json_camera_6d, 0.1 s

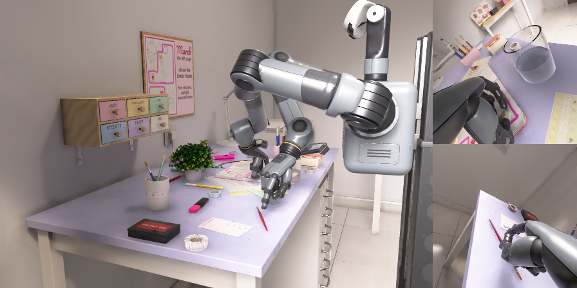R 171 162 1023, -5 99 12, -79 4 -61, 0, tips 35 77 95, 29 110 121, 6 40 65, -13 38 59. L 163 130 1371, 2 98 17, -56 15 -81, 6, tips 18 -30 108, 25 -62 109, 6 -44 75, -13 -40 67. Base. Camera 376, -2 -98 -17
{"right": {"position": [0.171, 0.162, 1.023], "rotation": [0.611, 0.120, -0.782, -0.790, 0.036, -0.612], "gripper": 0.000, "thumb": [0.035, 0.077, 0.095], "index": [0.029, 0.110, 0.121], "middle": [0.006, 0.040, 0.065], "ring": [-0.013, 0.038, 0.059]}, "left": {"position": [0.163, 0.130, 1.371], "rotation": [0.828, 0.084, -0.555, -0.561, 0.153, -0.813], "gripper": 0.006, "thumb": [0.018, -0.030, 0.108], "index": [0.025, -0.062, 0.109], "middle": [0.006, -0.044, 0.075], "ring": [-0.013, -0.040, 0.067]}, "base": [0.000, 0.000, 0.000]}

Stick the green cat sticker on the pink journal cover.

{"right": {"position": [0.171, 0.162, 1.023], "rotation": [0.611, 0.120, -0.782, -0.790, 0.036, -0.612], "gripper": 0.000, "thumb": [0.035, 0.077, 0.095], "index": [0.030, 0.110, 0.121], "middle": [0.006, 0.040, 0.065], "ring": [-0.013, 0.038, 0.059]}, "left": {"position": [0.164, 0.130, 1.371], "rotation": [0.828, 0.085, -0.555, -0.561, 0.153, -0.813], "gripper": 0.006, "thumb": [0.017, -0.030, 0.107], "index": [0.025, -0.063, 0.109], "middle": [0.006, -0.044, 0.074], "ring": [-0.013, -0.040, 0.067]}, "base": [0.000, 0.000, 0.000]}
